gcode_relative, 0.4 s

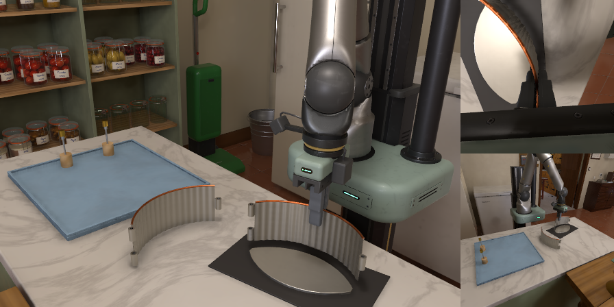R 354 196 77, 0 0 -100, -97 -25 0, 3. Camera 908 623 484, -59 -70 -39, -77 64 1

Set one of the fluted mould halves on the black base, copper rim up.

G91 G1 X8.0 Y2.4 Z-9.7 A0.0 B0.3 C-0.3 S0.0
